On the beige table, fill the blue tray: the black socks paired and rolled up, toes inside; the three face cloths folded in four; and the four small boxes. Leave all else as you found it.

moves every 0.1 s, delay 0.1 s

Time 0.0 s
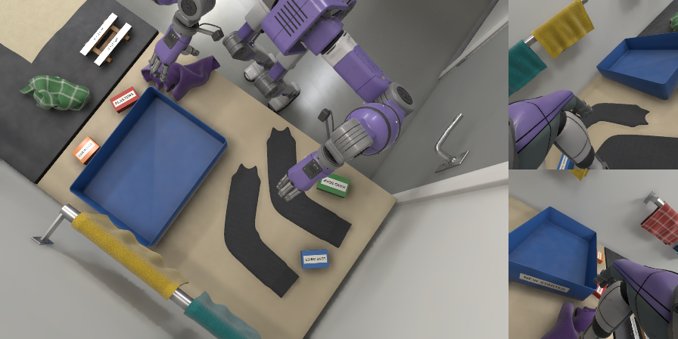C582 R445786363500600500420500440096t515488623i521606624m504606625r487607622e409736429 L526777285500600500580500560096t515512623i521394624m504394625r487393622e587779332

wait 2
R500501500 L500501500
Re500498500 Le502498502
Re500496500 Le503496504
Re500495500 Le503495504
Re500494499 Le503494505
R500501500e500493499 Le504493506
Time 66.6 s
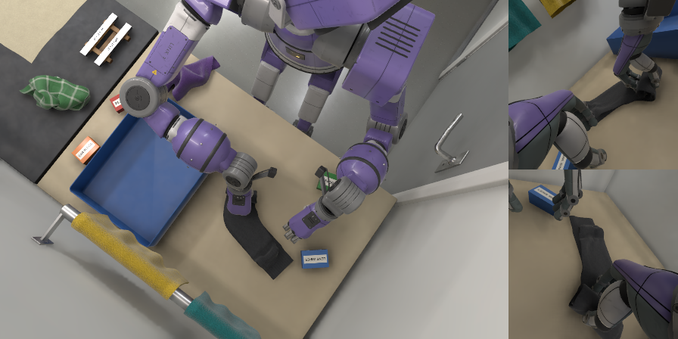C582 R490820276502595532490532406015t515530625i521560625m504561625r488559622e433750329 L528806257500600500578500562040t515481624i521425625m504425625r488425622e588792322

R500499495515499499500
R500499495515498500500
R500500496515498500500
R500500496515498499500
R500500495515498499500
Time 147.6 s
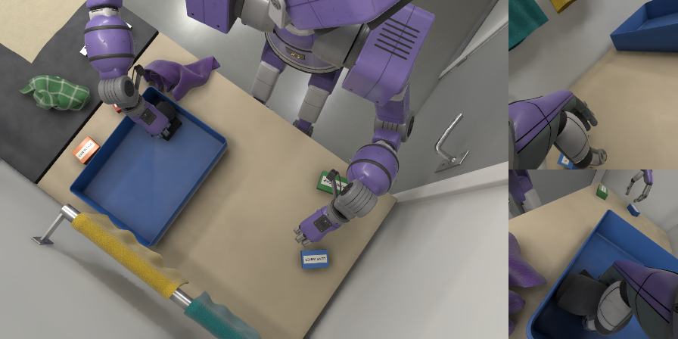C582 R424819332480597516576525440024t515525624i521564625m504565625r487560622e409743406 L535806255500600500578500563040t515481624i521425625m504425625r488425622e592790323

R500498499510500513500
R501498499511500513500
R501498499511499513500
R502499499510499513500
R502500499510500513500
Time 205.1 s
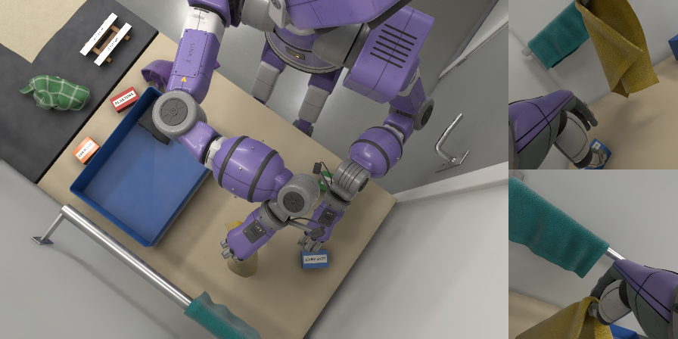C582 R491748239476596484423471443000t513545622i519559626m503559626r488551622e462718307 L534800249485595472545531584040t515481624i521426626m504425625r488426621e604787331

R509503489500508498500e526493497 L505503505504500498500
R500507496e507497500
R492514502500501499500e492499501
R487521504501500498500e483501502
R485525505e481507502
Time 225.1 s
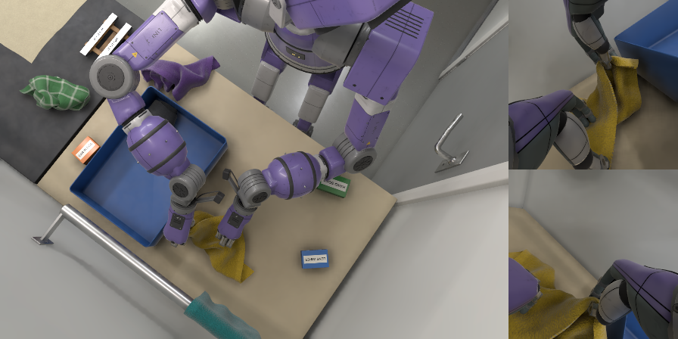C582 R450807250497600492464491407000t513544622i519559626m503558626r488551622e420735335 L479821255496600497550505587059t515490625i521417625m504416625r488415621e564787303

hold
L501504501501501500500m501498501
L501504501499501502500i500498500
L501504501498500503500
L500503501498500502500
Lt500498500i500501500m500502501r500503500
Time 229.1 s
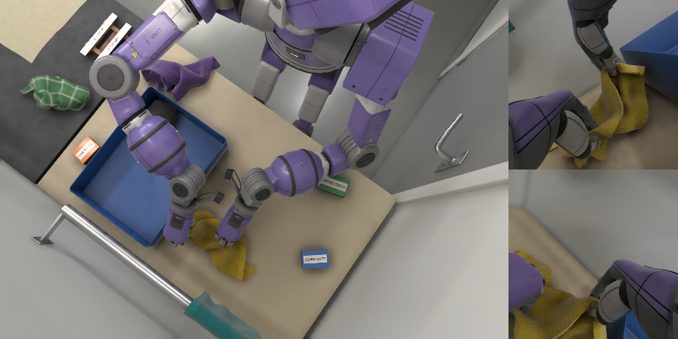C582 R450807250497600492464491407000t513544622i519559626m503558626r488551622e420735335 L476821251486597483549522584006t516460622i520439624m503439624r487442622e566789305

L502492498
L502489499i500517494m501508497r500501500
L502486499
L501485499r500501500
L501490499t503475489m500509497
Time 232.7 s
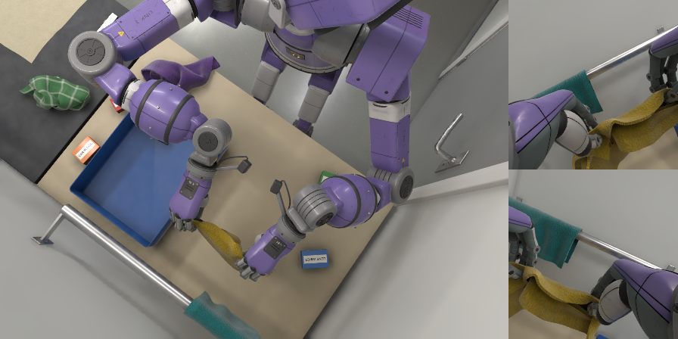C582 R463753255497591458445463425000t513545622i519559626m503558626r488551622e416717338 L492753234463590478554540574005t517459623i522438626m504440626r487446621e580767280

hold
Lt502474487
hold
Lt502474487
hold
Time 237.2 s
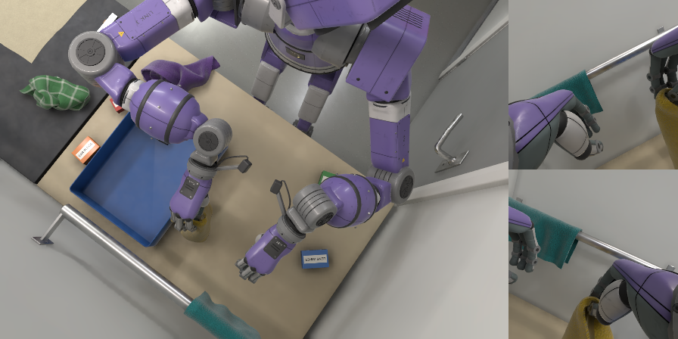C582 R463753255497590457445462425000t513545622i519559626m503558626r488551622e416717338 L492753234463590478554540574013t515467625i521439625m504440625r487439621e580767280

hold
hold
hold
hold
hold
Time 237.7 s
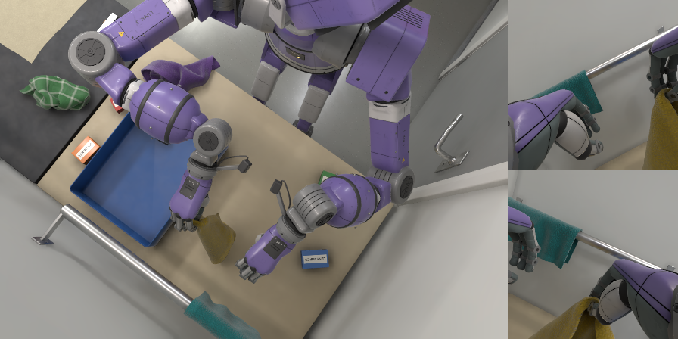C582 R463753255497590457445462425000t513545622i519559626m503558626r488551622e416717338 L492753234463590478554540574013t515467625i521439625m504440625r487439621e580767280

hold
hold
hold
hold
hold
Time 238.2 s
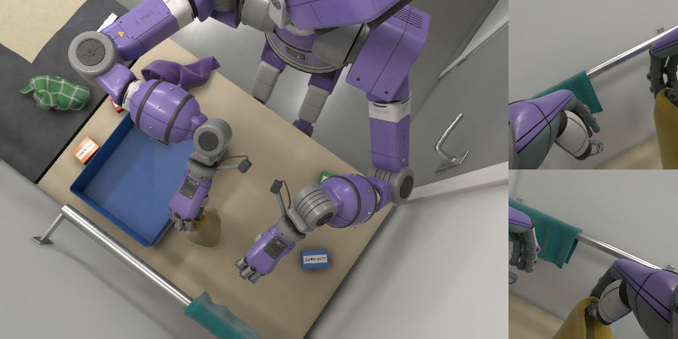C582 R463753255497590457445462425000t513545622i519559626m503558626r488551622e416717338 L492753234463590478554540574013t515467625i521439625m504440625r487439621e580767280

hold
hold
hold
hold
hold
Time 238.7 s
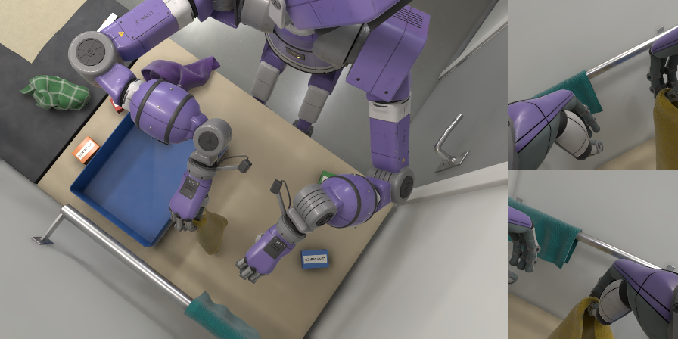C582 R463753255497590457445462425000t513545622i519559626m503558626r488551622e416717338 L492753234463590478554540574013t515467625i521439625m504440625r487439621e580767280

hold
hold
hold
hold
hold
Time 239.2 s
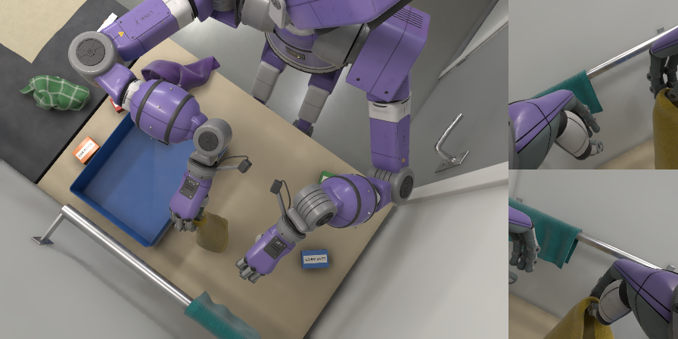C582 R463753255497590457445462425000t513545622i519559626m503558626r488551622e416717338 L492753234463590478554540574013t515467625i521439625m504440625r487439621e580767280

hold
hold
hold
hold
hold
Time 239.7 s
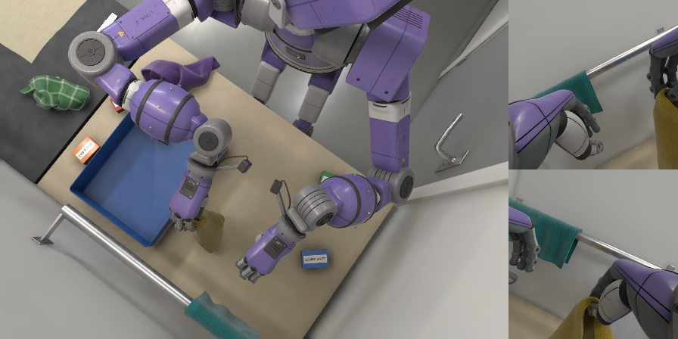C582 R463753255497590457445462425000t513545622i519559626m503558626r488551622e416717338 L492753234463590478554540574013t515467625i521439625m504440625r487439621e580767280

hold
hold
hold
hold
hold
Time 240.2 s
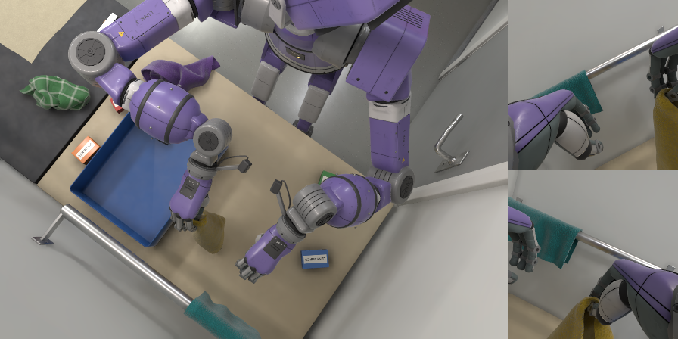C582 R463753255497590457445462425000t513545622i519559626m503558626r488551622e416717338 L492753234463590478554540574013t515467625i521439625m504440625r487439621e580767280

hold
hold
hold
hold
hold
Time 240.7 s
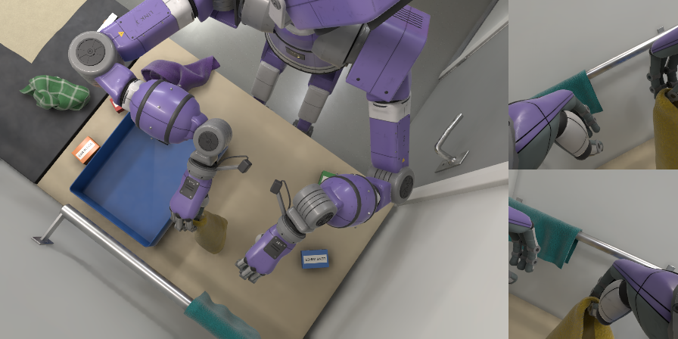C582 R463753255497590457445462425000t513545622i519559626m503558626r488551622e416717338 L492753234463590478554540574013t515467625i521439625m504440625r487439621e580767280

hold
hold
hold
hold
hold
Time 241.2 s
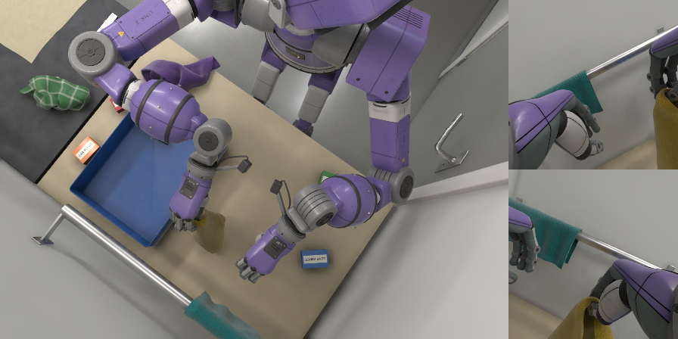C582 R463753255497590457445462425000t513545622i519559626m503558626r488551622e416717338 L492753234463590478554540574013t515467625i521439625m504440625r487439621e580767280

hold
hold
Le495506503
Le482516509
Le472522515
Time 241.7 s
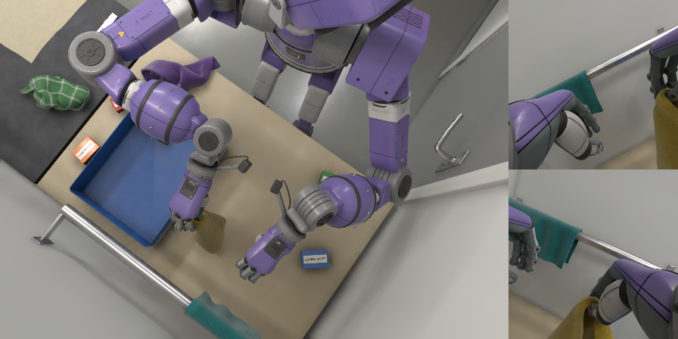C582 R463753255497590457445462425000t513545622i519559626m503558626r488551622e416717338 L493753234463590478554541574013t515467625i521439625m504440625r487439621e579768280

L499499500499500500500e468521517
Le465519518
L500501500e464516519
Le462513519
Le462509519
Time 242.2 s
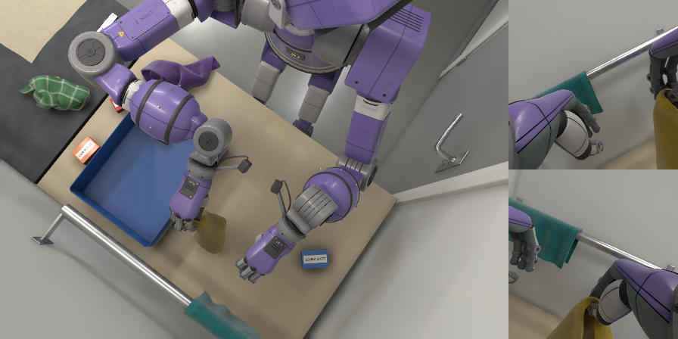C582 R463753255497590457445462425000t513545622i519559626m503558626r488551622e416717338 L492753234462590478554541574013t515467625i521439625m504440625r487439621e562778289

Le467506516
hold
hold
R500499500
hold
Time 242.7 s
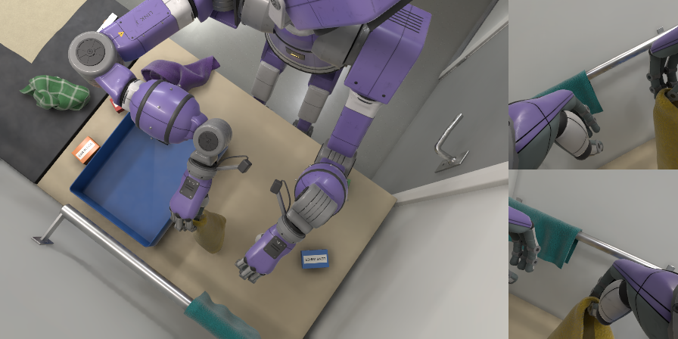C582 R463753255497590457445462425000t513545622i519559626m503558626r488551622e416717338 L492753234462590477554541574013t515467625i521439625m504440625r487439621e550781296

L500500500
hold
L502501500t500503500i500497501m500497501r500497500
R502499498501502500500 L507507501500499499500t500509500i500491501m500491501r500491500e510504502
R505498496502504500500 L514514501500498498500t500513500i500487500m500487500r501487500e524507503
R507497494502506500500 L521521501499497498500e539509505
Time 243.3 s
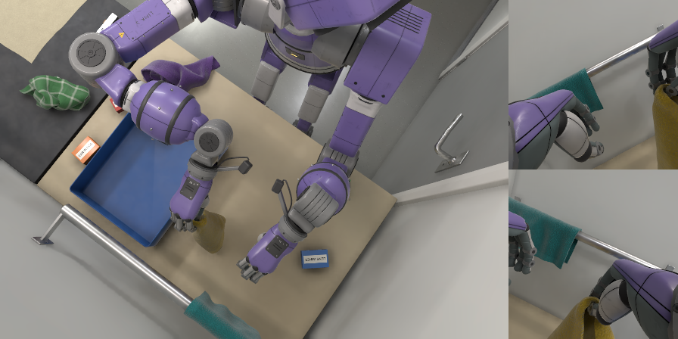C582 R463753255496590458444463426000t513545622i519559626m503558626r488551622e416717337 L494754235463590477553541574019t515470625i521436626m504436626r487436621e552782296

R508497493502507499500 L526526502499496498500r500494500e541511511
R508497492502507499500 L527527504500496497500
R508496492503508499500 L528527503500496497500
R508496492503508500500 L527528503499496497500
R509497492502507500500 L527528503499496497500
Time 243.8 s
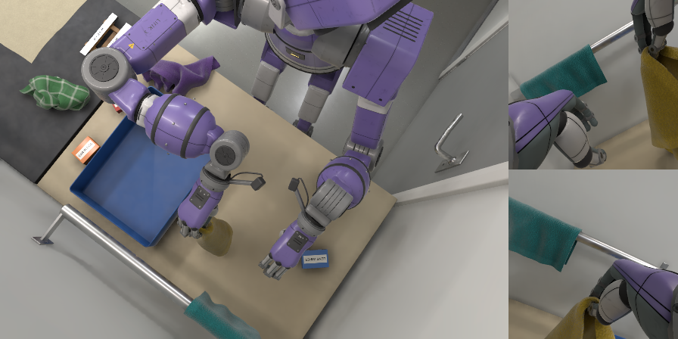C582 R468751251492593463434467433000t513545622i519559626m503558626r488551622e424715328 L509769236470591473550539577039t515480625i521426625m504426625r487425622e570788303

R510497491502507499500 L527529504499496497500
R512497490502508499500 L526529506499496497500
R517497486503510499500e529495479 L523529509499496497500
R523497481503512498500e538495475 L521530512499497497500
R527498478503512498500e544497475 L518529513499497497500
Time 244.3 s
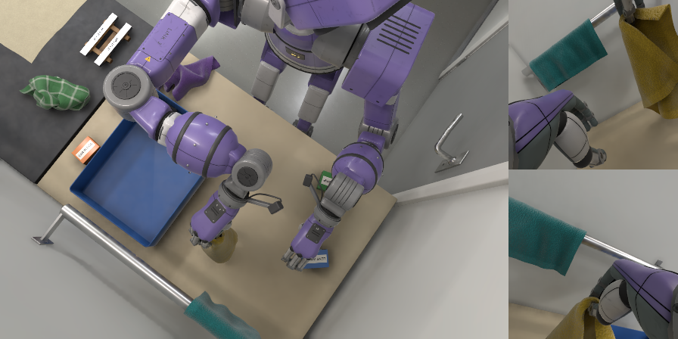C582 R475750245488594469423472443000t513545622i519559626m503558626r488551622e435714318 L522785239477592469546538580039t515480625i521426625m504426625r487425622e582792319

R530500475503513498500e551498475 L516530516
R531499475503513498500e555491479 L513527517499498498500
R530499476503512498500e557491484 L512526517499497498500
R523498481502509498500e546495490 L509519513
R513501488501506499500e530500495 L506513508500499499500
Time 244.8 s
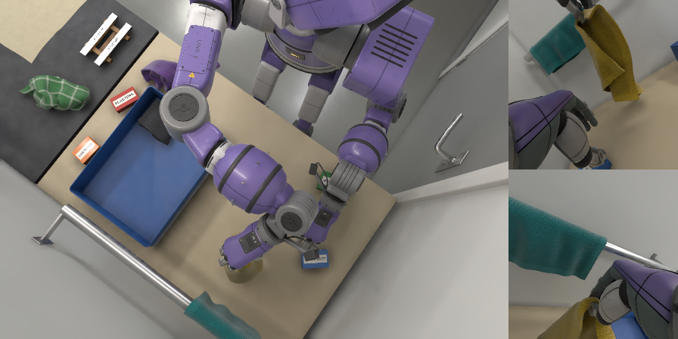C582 R489749234486597478412478459000t512545622i519559626m503558626r488551622e463711307 L530798247482593467544538581039t515480625i521426625m504426625r487425622e589794338

R502507496e510504498 L503507504
R494511503500501500500 L500501501
R488519508
R485523510501500499500
R485524511502500499500 L500500500
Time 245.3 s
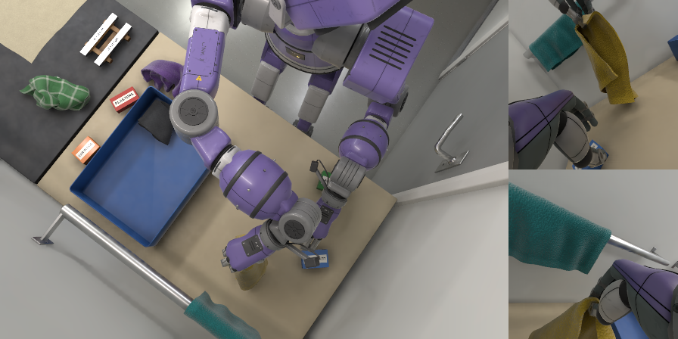C582 R490754232486597480409479464000t512545622i519558626m503558626r488551622e468713306 L531802249483593467544538582039t515480625i521426625m504426625r487425622e590793342

R485523510502500499500
R485523511501499499500
R484523511501498499500e478509506
R483523512502497499500
R483522512502496499500
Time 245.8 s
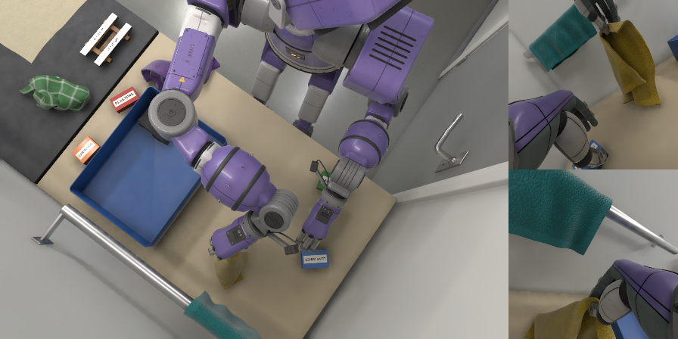C582 R481769239488598483410482461000t512545622i519558626m503558626r488551622e456720308 L532802249483593467544537582039t515480625i521426625m504426625r487425622e590793342

R483522512501494499500
R483521512501493499500
R482521513501492499500
R482520513501492499500
R482520513501490499500e473505518
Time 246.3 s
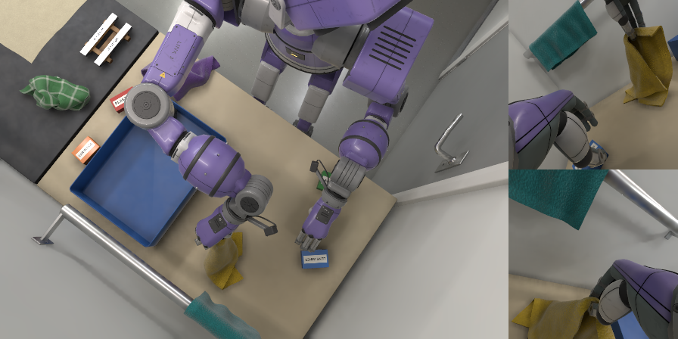C582 R472780246492598483415484450000t513545622i519559626m503558626r488551622e442726315 L531802249483593467544538582039t515480625i521426625m504426625r487425622e590793342

R481521514500489498500e471509522
R481520514499487498500
R481520514499486498500
R482516512498485497500
R483514511498485496500
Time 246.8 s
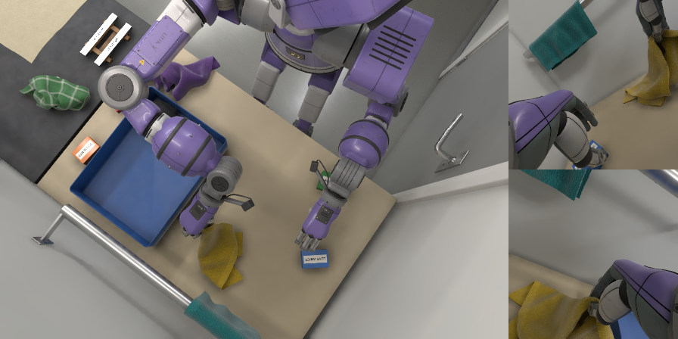C582 R462791253499598481428486432000t513545622i519559626m503558626r488551622e426730327 L531802249483593467544537582039t515480625i521426625m504426625r487425622e590793342

R485512511497485496500
R485511510497485497500
R489508508498488498500
R493506506499492498500
hold
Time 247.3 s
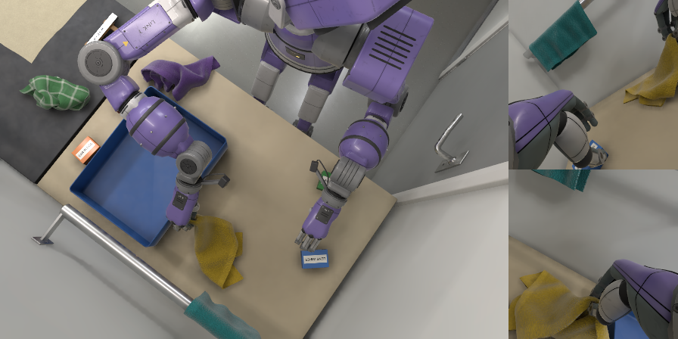C582 R455796258509597478446486417000t513545622i519559626m503558626r488551622e414732342 L531802249483593467544537582039t515480625i521426625m504426625r487425622e590793342

hold
R500500499499500500500
hold
R499500500500500500500
hold
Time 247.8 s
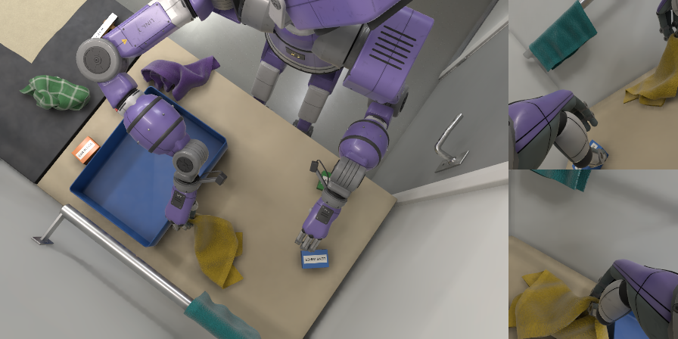C582 R455797258511597477449486415000t513545622i519559626m503558626r488551622e413733344 L532802249483593467544537582039t515480625i521426625m504426625r487425622e590793342

hold
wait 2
Le516495492
Re500496499 Le532488483
Le538483478
Le537480476
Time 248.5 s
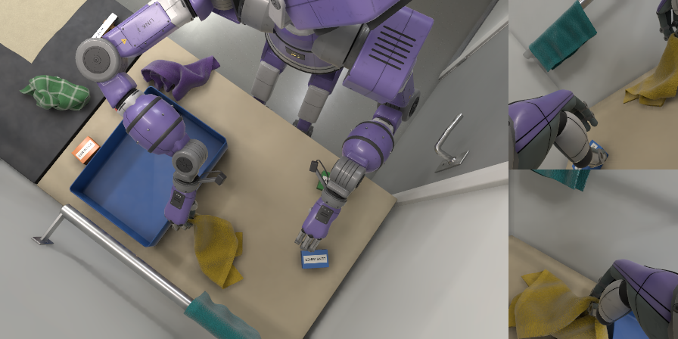C582 R455797258511597477448486415000t513545622i519559626m503558626r488551622e413732344 L531802249483593467544538582039t515480625i521426625m504426625r487425622e596791339

Le534479474
Le531477473
Le527475473
R500499500 Le524473472
L500500500e522471470
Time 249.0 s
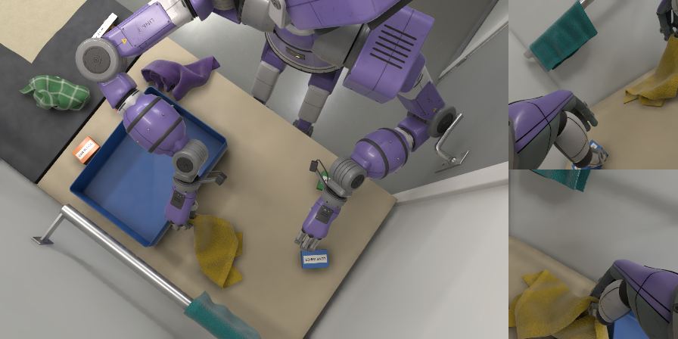C582 R455797258511597477449486415000t513545622i519559626m503558626r488551622e413732344 L531802250482593467543538582039t515480625i521426625m504426625r487425622e613779325

L500502500501500500500
L500501500
L500501499500500500500
hold
hold
hold
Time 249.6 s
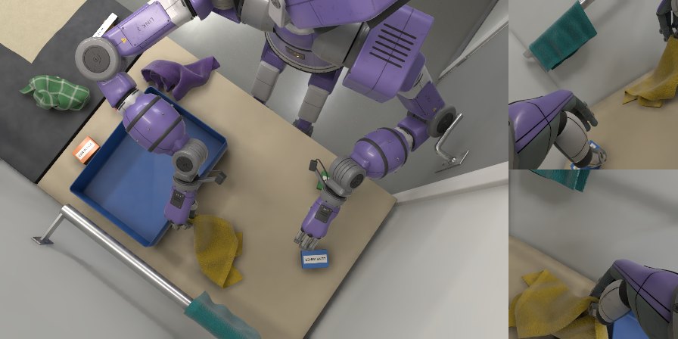C582 R454797259511597477448486415000t513545622i519559626m503558626r488551622e413732344 L531802250482593467543538582039t515480625i521426625m504426625r487425622e613779325

hold
Le492508509
Le484515517
Le481516519
hold
hold
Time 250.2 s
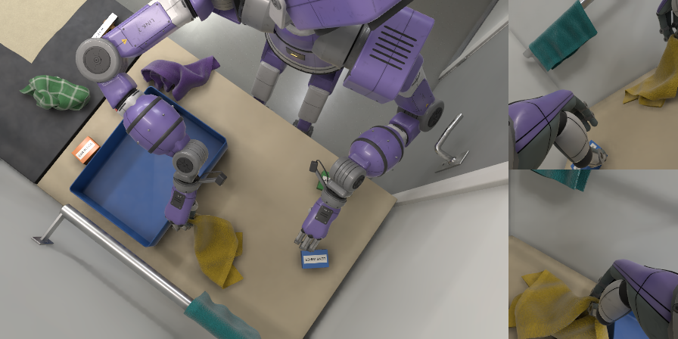C582 R455797258511597478448486415000t513545622i519559626m503558626r488551622e413732344 L531802249482593467543537582039t515480625i521426625m504426625r487425622e608784330

hold
hold
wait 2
R499500499 B499499501
R498500498 B498499502
R498499497500501500500 B496498503
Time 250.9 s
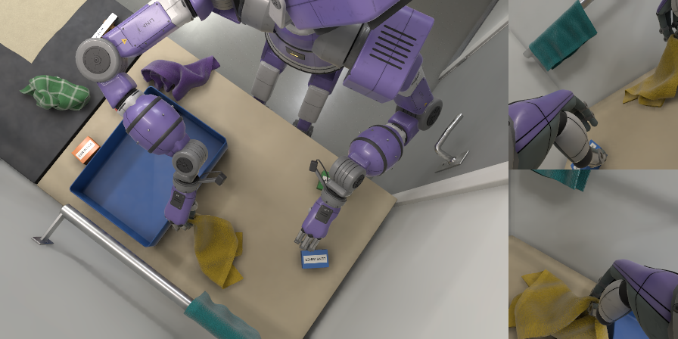C582 R454797258511597478449486415000t513545622i519559626m503558626r488551622e413731344 L531802250482593467543537582039t515480625i521426625m504426625r487425622e607784331

R497499495 B494496505
R496500494500501500500 B491495506
R494500493500502500500 B490494507
R494500492 B489494508
R494499491500502500500 B488493509
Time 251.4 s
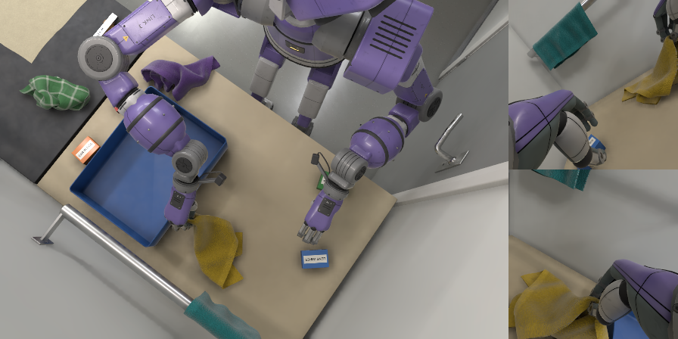C582 R454797258511597478448486415000t513545622i519559626m503558626r488551622e414732345 L533802255483593467541537583039t515480625i521426625m504426625r487425622e608784337

R493500490 B487493510
R493499490499502500500 B486492510
R494499491499502500500 B487492510
R494500491500502500500 B488493509
R493501490500502500500 B488493509
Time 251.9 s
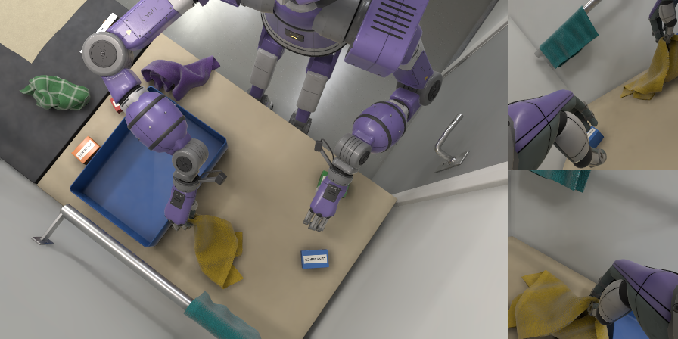C582 R455797258511597477449486415000t513545622i519559626m503558626r488551622e416732347 L537802263484593466538538584039t515480625i521426625m504426625r487425622e608784348

R494500492 B489494508
R496499493500501500500e502496495 B490495507
R497500494500501500500 B492496506
R497501495 B495497504
R498499497500501500500 B497498502
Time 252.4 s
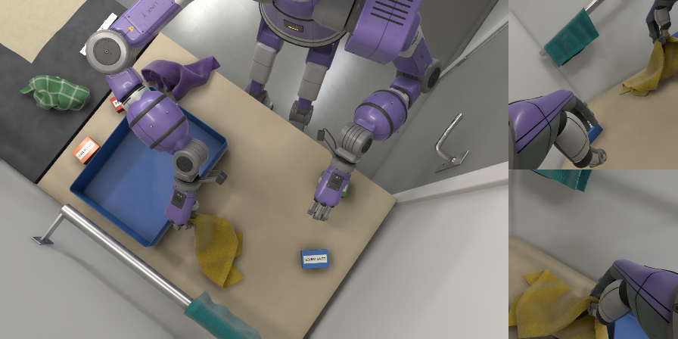C582 R455797259511597478449486415000t513545622i519559626m503558626r488551622e418731348 L540802269485593466536537585039t515480625i521426625m504426625r487425622e609785357

hold
hold
hold
hold
R499500500
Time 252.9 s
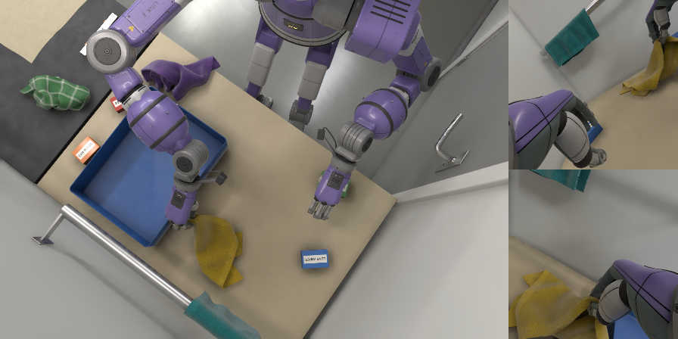C582 R455797258511597478448486415000t513545622i519559626m503558626r488551622e418731348 L540802270485593466536537586039t515480625i521426625m504426625r487425622e609785358

hold
hold
hold
L491501498498502502500t500505500i500495500m500495500r500495500
L481503497497504503500
L472504495495505504500
